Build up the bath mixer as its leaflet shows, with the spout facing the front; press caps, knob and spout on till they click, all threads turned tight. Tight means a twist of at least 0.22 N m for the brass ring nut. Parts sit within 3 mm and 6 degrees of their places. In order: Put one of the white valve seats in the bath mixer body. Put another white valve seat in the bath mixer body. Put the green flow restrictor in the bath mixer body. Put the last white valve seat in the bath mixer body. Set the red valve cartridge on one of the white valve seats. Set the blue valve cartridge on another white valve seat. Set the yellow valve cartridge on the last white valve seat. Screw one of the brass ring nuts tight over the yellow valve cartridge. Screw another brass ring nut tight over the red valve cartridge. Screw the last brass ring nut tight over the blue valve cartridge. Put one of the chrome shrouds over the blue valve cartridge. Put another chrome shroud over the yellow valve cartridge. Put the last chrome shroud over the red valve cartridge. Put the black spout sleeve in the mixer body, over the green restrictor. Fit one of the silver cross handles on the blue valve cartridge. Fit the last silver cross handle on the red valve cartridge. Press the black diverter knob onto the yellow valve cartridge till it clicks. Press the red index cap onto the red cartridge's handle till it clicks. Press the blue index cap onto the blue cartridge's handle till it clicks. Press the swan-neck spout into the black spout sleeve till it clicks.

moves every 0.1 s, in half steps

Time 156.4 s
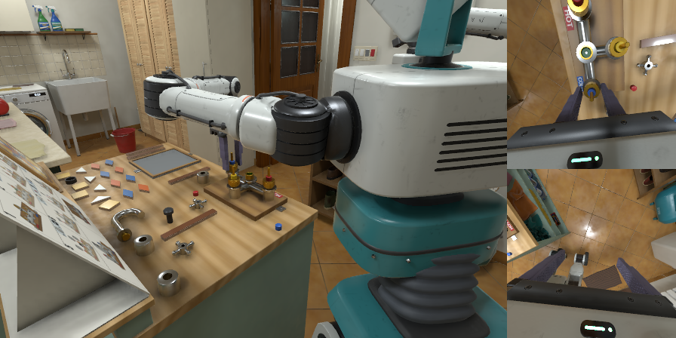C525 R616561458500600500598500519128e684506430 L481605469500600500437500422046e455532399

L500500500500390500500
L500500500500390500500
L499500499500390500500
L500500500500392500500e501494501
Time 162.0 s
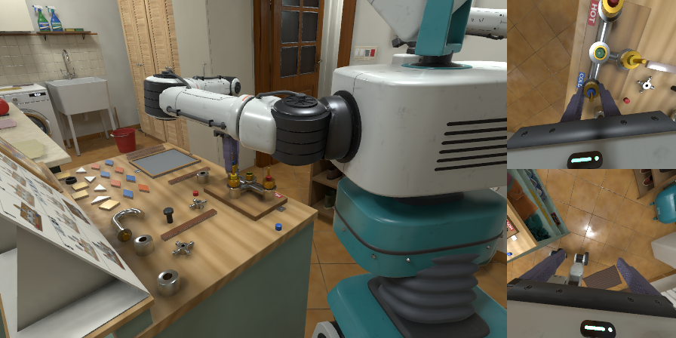C525 R616561458500600500598500519128e684505430 L481606469500600500458500409035e455532399

L503500500500610500500
L501500499500610500500
L501500499500610500500e500498500
L501500499500610500500
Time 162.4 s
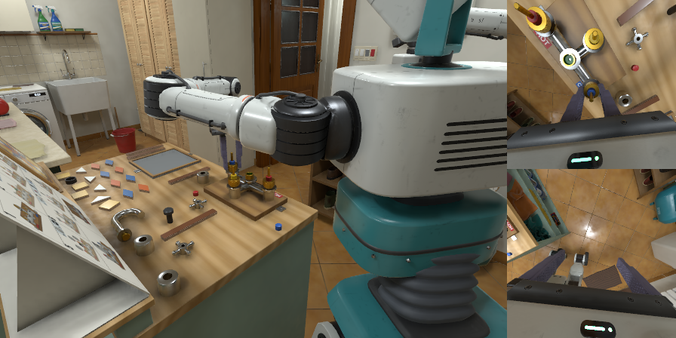C525 R616561458500600500598500519128e684506430 L481606469500600500402500479035e455532399

L501500499500602500511
L501500499499564499500
hold
hold
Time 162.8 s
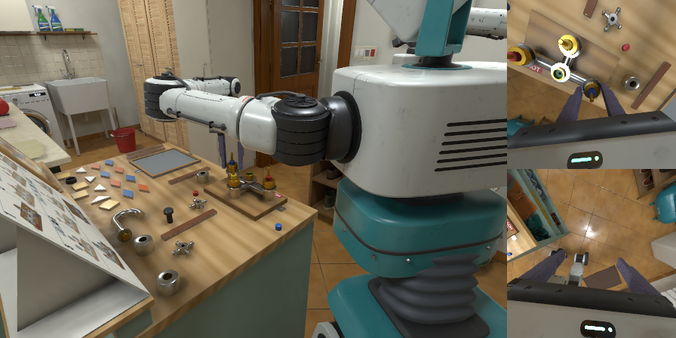C525 R616561458500600500598500519128e684506430 L482606468500600500402500518046e455532399

L500500500500500500500
L499500501
L499500501500492500500
L500500500500454500500
